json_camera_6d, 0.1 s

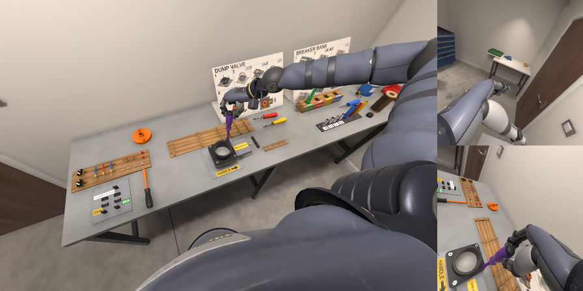R 47 -123 659, -9 53 84, -87 -45 19, 20, tips 15 29 124, 24 66 126, 6 62 125, -11 43 56, -22 42 51. L -506 -1 181, -65 -15 74, 63 -65 42, 96, tips 15 12 123, 21 -106 124, 4 -106 125, -13 -107 122, -28 -104 102. Base. Head -22 57. Camera 1615, 0 -54 -84
{"right": {"position": [0.047, -0.123, 0.659], "rotation": [-0.479, 0.717, -0.507, -0.873, -0.449, 0.191], "gripper": 0.020, "thumb": [0.015, 0.029, 0.124], "index": [0.024, 0.066, 0.126], "middle": [0.006, 0.062, 0.125], "ring": [-0.011, 0.043, 0.056], "little": [-0.022, 0.042, 0.051]}, "left": {"position": [-0.506, -0.001, 0.181], "rotation": [-0.419, -0.741, -0.524, 0.630, -0.653, 0.420], "gripper": 0.096, "thumb": [0.015, 0.012, 0.123], "index": [0.021, -0.106, 0.124], "middle": [0.004, -0.106, 0.125], "ring": [-0.013, -0.107, 0.122], "little": [-0.028, -0.104, 0.102]}, "base": [0.000, 0.000, 0.000], "head": [-0.390, 1.000]}

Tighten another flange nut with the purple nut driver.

{"right": {"position": [0.046, -0.124, 0.659], "rotation": [-0.307, 0.779, -0.546, -0.948, -0.304, 0.099], "gripper": 0.005, "thumb": [0.019, 0.054, 0.115], "index": [0.021, 0.048, 0.120], "middle": [0.006, 0.054, 0.122], "ring": [-0.010, 0.043, 0.057], "little": [-0.022, 0.042, 0.051]}, "left": {"position": [-0.505, -0.001, 0.181], "rotation": [-0.419, -0.741, -0.525, 0.630, -0.653, 0.420], "gripper": 0.096, "thumb": [0.015, 0.012, 0.123], "index": [0.021, -0.106, 0.124], "middle": [0.004, -0.106, 0.125], "ring": [-0.013, -0.107, 0.122], "little": [-0.028, -0.104, 0.102]}, "base": [0.000, 0.000, 0.000], "head": [-0.388, 0.998]}
